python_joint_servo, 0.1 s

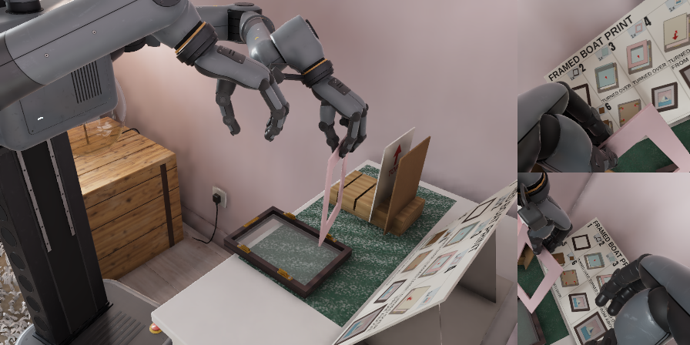R joints 83 56 -52 95 -105 72 -147, 588 -14 367, 10 7 -99, 90 41 12, 40, tips 17 19 124, 26 75 125, 6 75 125, -15 76 121. L joints 67 65 -60 106 54 -69 60, 672 179 260, 7 0 -100, -100 1 -7, 0, tips 17 -38 123, 24 -53 124, 6 -51 124, -14 -42 56. Torso joints 649. Base. Camera 907 -543 666, -42 73 -53, 86 51 2
right.servo_j([1.453, 0.979, -0.902, 1.652, -1.837, 1.262, -2.560])
right.gripper.move(0.040)
right.move_thumb(0.017, 0.019, 0.124)
right.move_index(0.026, 0.075, 0.125)
right.move_middle(0.006, 0.075, 0.125)
right.move_ring(-0.015, 0.076, 0.121)
left.servo_j([1.177, 1.132, -1.047, 1.854, 0.947, -1.208, 1.048])
left.gripper.move(0.000)
left.move_thumb(0.017, -0.038, 0.123)
left.move_index(0.024, -0.053, 0.124)
left.move_middle(0.006, -0.051, 0.124)
left.move_ring(-0.014, -0.042, 0.056)
torso.move(0.649)
base.move(0.000, 0.000, 0.000)

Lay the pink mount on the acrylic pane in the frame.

right.servo_j([1.453, 0.979, -0.902, 1.653, -1.838, 1.261, -2.559])
right.move_thumb(0.017, 0.018, 0.124)
right.move_ring(-0.016, 0.076, 0.121)
left.servo_j([1.192, 1.026, -1.083, 1.859, 0.842, -1.279, 1.179])
left.move_thumb(0.022, -0.072, 0.104)
left.move_index(0.022, -0.033, 0.115)
left.move_middle(0.006, -0.032, 0.112)
left.move_ring(-0.013, -0.042, 0.056)
